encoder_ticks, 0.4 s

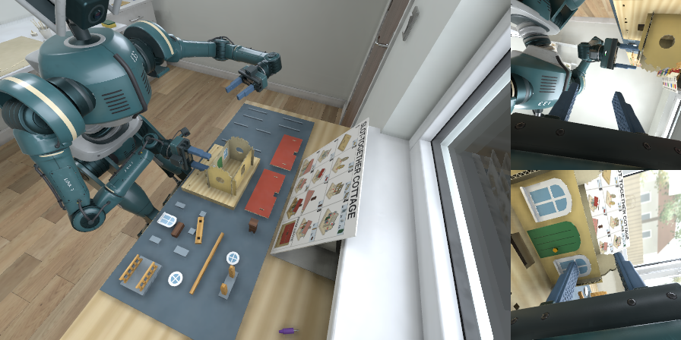R joints 12 20 -68 129 -62 -78 156, 402 -46 114, 100 0 -3, 3 0 100, 57. L joints 55 64 -50 93 151 -95 -83, 376 223 219, -41 -88 -26, 91 -42 0, 54. Torso joints 296. Base. Camera 707 -468 679, -20 62 -76, 93 37 5
2183,2280,1279,3512,1338,1163,3827,57,2669,2777,1482,3105,3769,972,1105,54,296,0,0,2048

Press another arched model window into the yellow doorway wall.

2187,2278,1284,3505,1344,1168,3830,57,2670,2777,1482,3104,3769,972,1105,54,296,0,0,2048
